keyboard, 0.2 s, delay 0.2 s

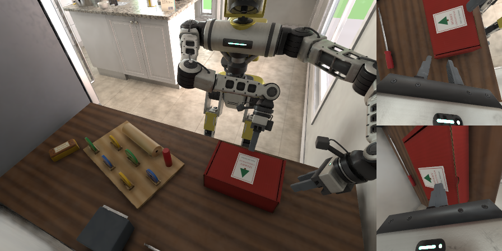R 200 593 458, -28 77 -58, 33 64 69, 0. L 285 534 280, -47 86 22, 73 24 64, 38. Base. Camera 1519, -4 71 70, 100 6 0

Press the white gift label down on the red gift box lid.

R> a3 f12 s7 i3 l2
